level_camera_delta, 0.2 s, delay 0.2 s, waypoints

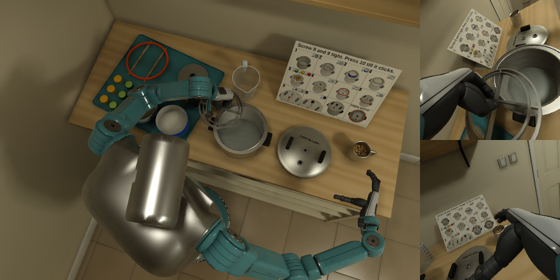R 455 1176 200, -50 43 75, 82 -3 56, 96, tips 15 -30 113, 21 123 113, 4 123 114. L -12 1184 516, -14 99 -7, -88 -16 -46, 10, tips 17 -36 123, 19 -56 124, 5 -66 125. Base. Camera 1395, -5 95 30, 100 5 0

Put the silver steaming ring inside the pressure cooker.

R501500500t500500500i500500500m500500500 L540505464500517499490t497471486i501521489m500511495 B500500500
